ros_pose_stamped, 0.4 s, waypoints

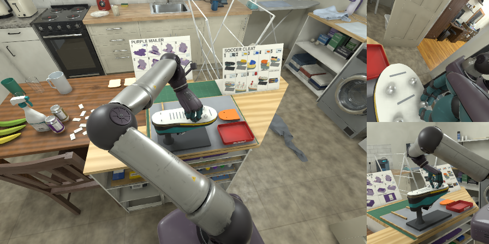R 463 -60 229, 0 0 -100, -90 -44 0, 11, tips 15 32 124, 24 58 125, 6 58 125, -10 40 65, -21 39 59. Base. Camera 17 131 754, 62 -21 -76, -31 -95 0
pose: {position: {x: 0.4628, y: -0.0599, z: 0.2287}, orientation: {x: 0.849, y: -0.528, z: -0.002, w: 0.001}}
gripper: {position: 0.0106}
thumb: {thumb_x: 0.0153, thumb_y: 0.0321, thumb_z: 0.1244}
index: {index_x: 0.0240, index_y: 0.0576, index_z: 0.1253}
middle: {middle_x: 0.0062, middle_y: 0.0576, middle_z: 0.1254}
ring: {ring_x: -0.0097, ring_y: 0.0403, ring_z: 0.0650}
little: {little_x: -0.0214, little_y: 0.0393, little_z: 0.0586}
base: {forward: 0.0000, left: 0.0000, turn_left: 0.000}

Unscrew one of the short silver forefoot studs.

pose: {position: {x: 0.4623, y: -0.0601, z: 0.2289}, orientation: {x: 0.969, y: -0.247, z: -0.003, w: 0.000}}
gripper: {position: 0.0000}
thumb: {thumb_x: 0.0156, thumb_y: 0.0482, thumb_z: 0.1190}
index: {index_x: 0.0220, index_y: 0.0498, index_z: 0.1222}
middle: {middle_x: 0.0063, middle_y: 0.0498, middle_z: 0.1213}
ring: {ring_x: -0.0097, ring_y: 0.0403, ring_z: 0.0609}
little: {little_x: -0.0201, little_y: 0.0398, little_z: 0.0551}
base: {forward: 0.0000, left: -0.0001, turn_left: 0.000}
